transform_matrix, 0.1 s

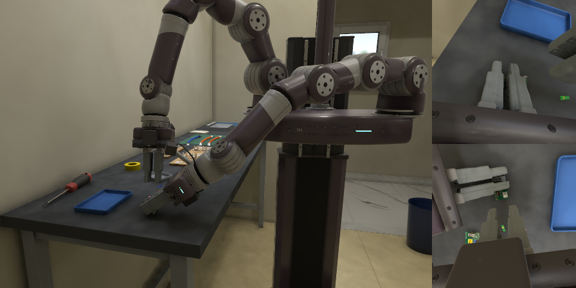R 293 -471 76, 26 1 -97, 4 -100 0, 15. L 344 -465 23, 3 -83 -56, -100 -4 1, 10. Camera 962 -230 304, -97 -12 -20, -12 99 0
right matrix: 0.965 0.041 0.259 0.293 0.040 -0.999 0.008 -0.471 0.259 0.003 -0.966 0.076; gripper: 0.015
left matrix: 0.031 -0.999 0.029 0.344 -0.557 -0.041 -0.829 -0.465 0.830 0.010 -0.558 0.023; gripper: 0.010

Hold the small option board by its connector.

left matrix: 0.031 -0.999 0.029 0.344 -0.558 -0.041 -0.829 -0.466 0.829 0.010 -0.559 0.023; gripper: 0.000
